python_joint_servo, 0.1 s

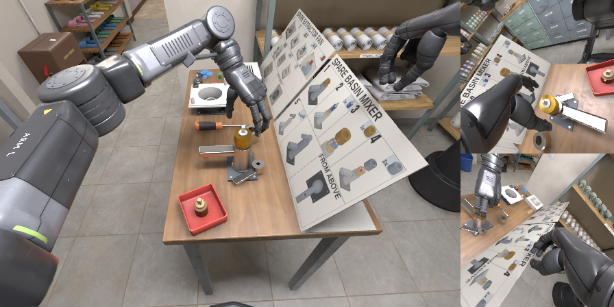R joints 106 48 -75 94 90 -80 19, 521 -193 333, 0 0 -100, 87 49 0, 10, tips 15 34 124, 24 60 125, 6 59 125, -10 41 66, -22 39 59. L joints 91 21 -80 56 121 -93 -81, 529 88 179, 0 0 -100, 48 88 0, 85, tips 16 3 125, 23 -98 126, 6 -96 126, -10 -41 62, -22 -40 56. Torso joints 306. Base. Head 13 46. Camera 85 18 547, 66 16 -74, 23 -97 -1
right.servo_j([1.852, 0.832, -1.312, 1.633, 1.566, -1.390, 0.333])
right.gripper.move(0.010)
right.move_thumb(0.015, 0.034, 0.124)
right.move_index(0.024, 0.060, 0.125)
right.move_middle(0.006, 0.059, 0.125)
right.move_ring(-0.010, 0.041, 0.066)
right.move_little(-0.022, 0.039, 0.059)
left.servo_j([1.586, 0.373, -1.390, 0.975, 2.105, -1.621, -1.412])
left.gripper.move(0.085)
left.move_thumb(0.016, 0.003, 0.125)
left.move_index(0.023, -0.098, 0.126)
left.move_middle(0.006, -0.096, 0.126)
left.move_ring(-0.010, -0.041, 0.062)
left.move_little(-0.022, -0.040, 0.056)
torso.move(0.306)
base.move(0.000, 0.000, 0.000)
head.move(0.230, 0.800)

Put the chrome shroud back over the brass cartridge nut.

right.move_thumb(0.015, 0.035, 0.125)
right.move_index(0.023, 0.059, 0.125)
right.move_middle(0.006, 0.060, 0.125)
right.move_little(-0.021, 0.039, 0.059)
left.servo_j([1.575, 0.374, -1.385, 0.939, 2.064, -1.501, -1.263])
left.gripper.move(0.089)
left.move_thumb(0.015, 0.006, 0.125)
left.move_index(0.023, -0.099, 0.126)
left.move_middle(0.006, -0.099, 0.125)
left.move_ring(-0.010, -0.041, 0.064)
left.move_little(-0.021, -0.040, 0.058)
